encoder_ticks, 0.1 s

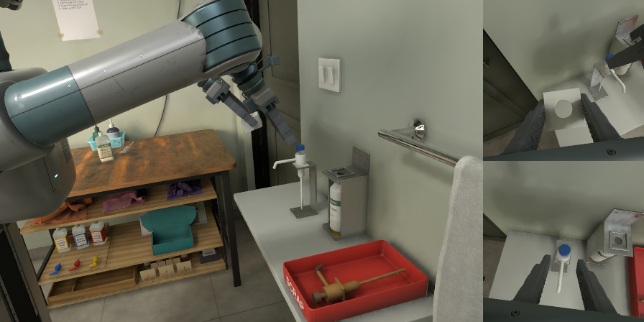R joints 108 9 -103 93 -104 76 -93, 701 47 246, 50 0 -87, 0 -100 0, 46. L joints 99 54 -91 128 -120 70 -116, 644 211 271, 66 -18 -73, -26 -97 0, 57. Torso joints 687. Base. Camera 391 -815 522, 18 92 -34, 97 -23 -9
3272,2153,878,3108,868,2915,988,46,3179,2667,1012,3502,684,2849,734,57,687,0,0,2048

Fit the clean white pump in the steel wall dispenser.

3270,2152,877,3107,864,2913,990,46,3179,2668,1012,3502,684,2849,734,47,687,0,0,2048
